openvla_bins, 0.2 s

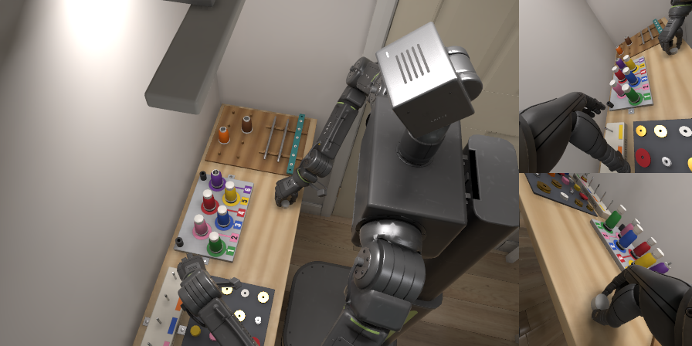R 85 100 1360, 0 56 83, -97 21 -13, 13, tips 13 21 105, 13 57 106, 5 37 62, -8 34 55, -18 33 50. L -145 263 1032, 0 56 83, 39 77 -51, 81, tips 13 10 103, 18 -89 104, 3 -89 105, -11 -90 102, -24 -88 86. Base. Camera 1201, 0 -56 -83

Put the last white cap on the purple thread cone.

128 128 128 128 128 128 0 129 136 126 129 122 126 128 128 126 128 128 126 129 128 126 128 128 128 128 128 128 255 128 128 128 128 128 128 128 128 128 128 128 128 128 128 128 128 128 128
